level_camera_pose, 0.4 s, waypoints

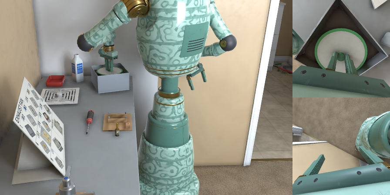R 347 780 1944, 34 94 -9, -73 21 -65, 110. L -216 686 1935, 0 100 1, -77 -1 64, 24. Base. Camera 1579, 1 41 91, 100 -2 0
R587695736534594491427521435110 L446671734500600501423499564024 B500500500

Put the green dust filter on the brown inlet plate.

L446671734501600501423500564042
